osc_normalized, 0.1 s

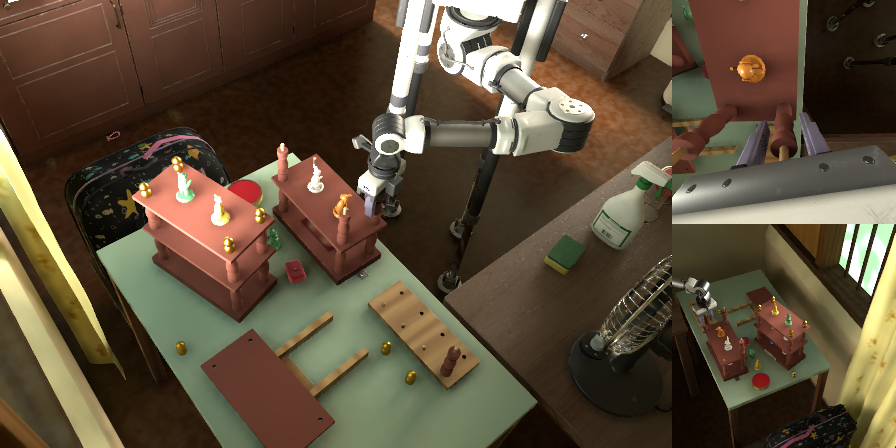R 638 -82 206, 0 -1 -100, -93 36 0, 42. Base. Camera 1531 67 1276, -59 -16 -79, -33 94 5

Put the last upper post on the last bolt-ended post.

[0.000, 0.000, 0.047, 0.000, 0.000, 0.000, 0.23, 0.000, 0.000, 0.000]
